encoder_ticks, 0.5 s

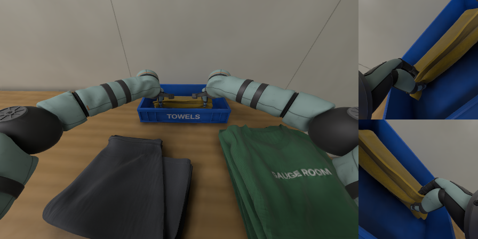R joints 113 44 -82 62 80 -66 74, 799 -122 48, 17 0 -99, 99 -2 17, 5, tips 10 27 105, 18 44 105, 1 45 105. L joints 113 40 -82 60 80 -65 73, 799 91 48, 17 0 -99, -99 2 -17, 5, tips 13 -29 104, 17 -47 105, 4 -46 105. Torso joints 79. Base. Head 0 18. Camera 289 0 373, 77 0 -64, 0 -100 0
3329,2548,1115,2759,2953,1297,2892,5,10,27,105,18,44,105,1,45,105,3338,2504,1115,2730,2957,1303,2882,5,13,-29,104,17,-47,105,4,-46,105,79,0,0,2048,2049,2253

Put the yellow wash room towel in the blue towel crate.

3326,2545,1118,2755,2972,1286,2884,0,16,60,89,16,23,95,4,34,100,3336,2499,1118,2719,2977,1293,2868,0,17,-59,90,16,-29,96,4,-37,100,79,0,0,2048,2050,2253
